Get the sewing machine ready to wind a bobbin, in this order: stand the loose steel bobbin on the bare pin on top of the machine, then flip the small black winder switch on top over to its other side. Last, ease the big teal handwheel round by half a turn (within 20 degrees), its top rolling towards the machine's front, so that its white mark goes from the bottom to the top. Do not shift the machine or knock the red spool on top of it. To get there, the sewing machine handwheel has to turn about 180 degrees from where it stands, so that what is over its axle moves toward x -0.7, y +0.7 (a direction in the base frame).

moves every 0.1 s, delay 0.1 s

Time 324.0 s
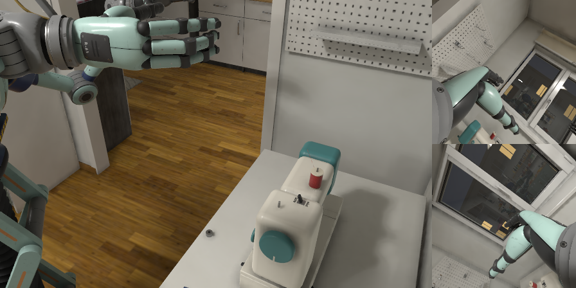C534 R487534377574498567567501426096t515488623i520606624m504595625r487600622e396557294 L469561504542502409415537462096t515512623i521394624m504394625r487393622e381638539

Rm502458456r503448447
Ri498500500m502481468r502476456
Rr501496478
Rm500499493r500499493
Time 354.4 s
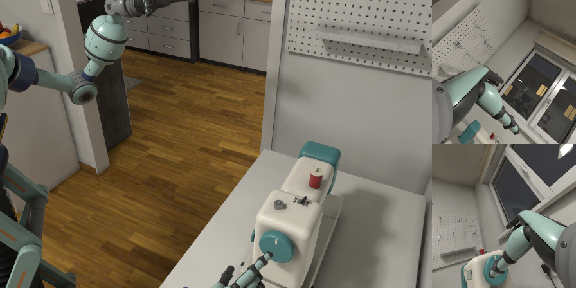C534 R515647369548500588558425468071t515488623i515604624m507544574r490540566e408636307 L469561504542502409415537462096t515512623i521394624m504394625r487393622e381638539

hold
hold
hold
hold
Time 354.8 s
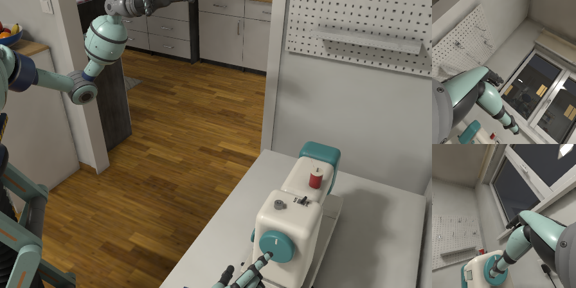C534 R515647369548500588558425468071t515488623i515604624m507544574r490540566e408636307 L469561504542502409415537462096t515512623i521394624m504394625r487393622e381638539

hold
hold
hold
hold
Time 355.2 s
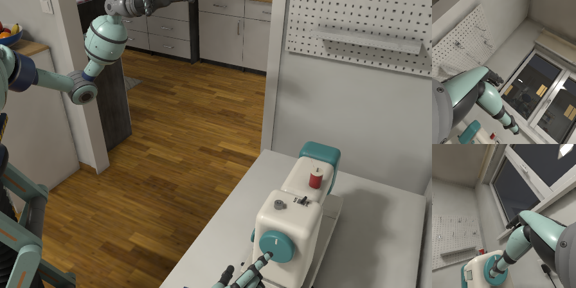C534 R515647369548500588558425468071t515488623i515604624m507544574r490540566e408636307 L469561504542502409415537462096t515512623i521394624m504394625r487393622e381638539

hold
hold
hold
hold
